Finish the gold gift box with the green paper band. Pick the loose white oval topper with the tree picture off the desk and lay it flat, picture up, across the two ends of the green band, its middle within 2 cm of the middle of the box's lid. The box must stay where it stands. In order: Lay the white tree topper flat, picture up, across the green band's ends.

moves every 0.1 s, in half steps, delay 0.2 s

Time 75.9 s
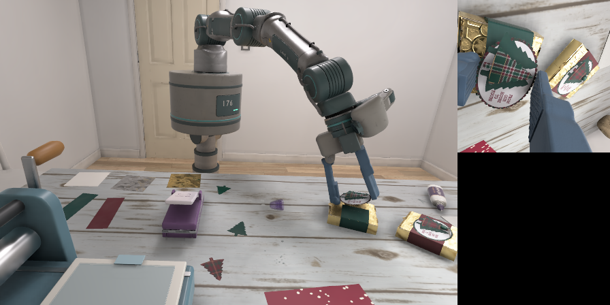C520 R575569372539588472583453470057e516479474

R498494510
hold
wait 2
R498498505500500500507
hold
hold
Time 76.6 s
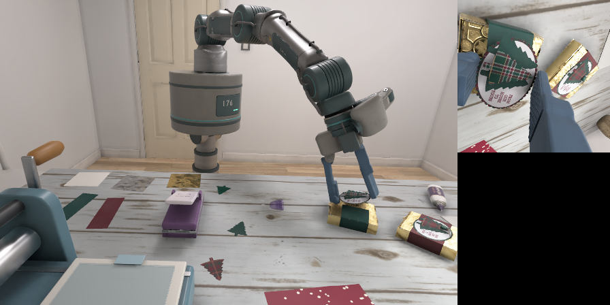C520 R575569372539588471583453470057e517477474

hold
R499494507498500501506
R499486507
R497474508500500500514
R493458513
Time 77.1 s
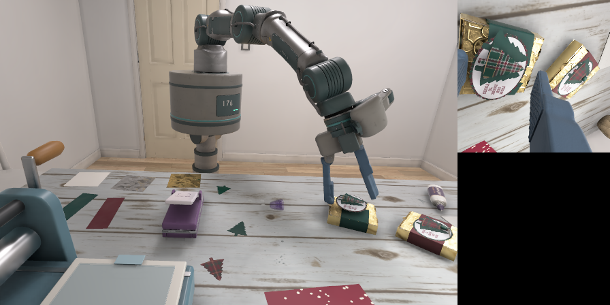C520 R575569373539588471583453471070e517475474

R490444521500500500507
R487428533
R485422541
R482426540
R482440531
